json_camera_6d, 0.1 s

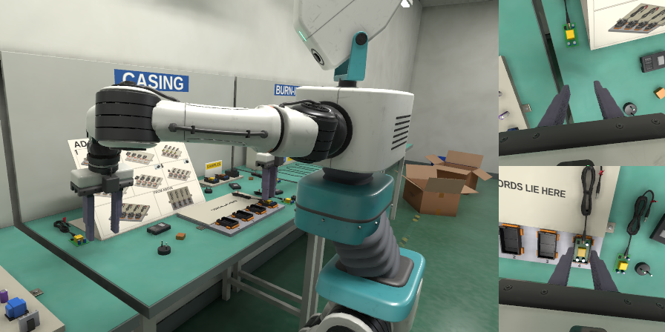R 71 109 1187, -5 97 23, 58 -16 80, 35. L -365 162 790, -16 94 31, 64 -14 75, 51. Base. Camera 1227, 5 -97 -23
{"right": {"position": [0.071, 0.109, 1.187], "rotation": [-0.814, -0.170, 0.555, 0.579, -0.158, 0.800], "gripper": 0.035}, "left": {"position": [-0.365, 0.162, 0.790], "rotation": [-0.750, -0.318, 0.580, 0.643, -0.143, 0.752], "gripper": 0.051}, "base": [0.000, 0.000, 0.000]}

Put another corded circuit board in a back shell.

{"right": {"position": [0.086, 0.092, 1.194], "rotation": [-0.814, -0.170, 0.555, 0.579, -0.158, 0.800], "gripper": 0.035}, "left": {"position": [-0.365, 0.162, 0.790], "rotation": [-0.750, -0.318, 0.580, 0.643, -0.143, 0.752], "gripper": 0.051}, "base": [0.000, 0.000, 0.000]}
